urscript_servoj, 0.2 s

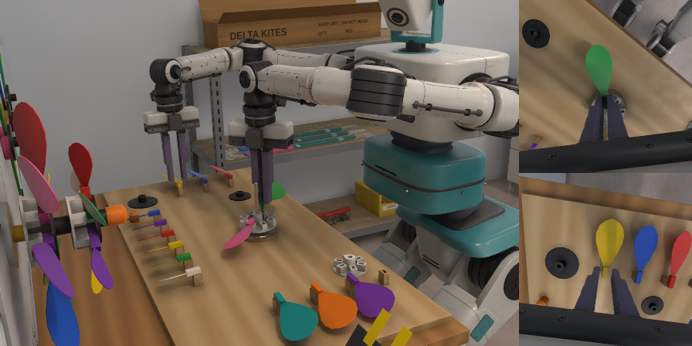R joints 102 47 -101 77 -79 89 -60, 542 -313 65, 0 6 -100, -100 1 0, 22. L joints 103 7 -95 86 -76 87 122, 430 -31 81, -1 -1 -100, -70 72 0, 8. Torso joints 212. Base. Camera 884 1029 533, -37 -87 -33, -91 40 -4
servoj([1.7814, 0.8237, -1.7567, 1.3407, -1.3736, 1.5482, -1.0553]) # right
rq_move(212) # right
servoj([1.8053, 0.1270, -1.6556, 1.5094, -1.3287, 1.5270, 2.1360]) # left
rq_move(239) # left
set_torso([0.212])
set_base([0.000, 0.000, 0.0000])

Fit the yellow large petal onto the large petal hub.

servoj([1.7648, 0.8232, -1.7596, 1.3477, -1.3814, 1.5288, -1.0498]) # right
servoj([1.7976, 0.1284, -1.6612, 1.5140, -1.3359, 1.5188, 2.1372]) # left
rq_move(240) # left
set_base([0.000, 0.000, -0.0003])
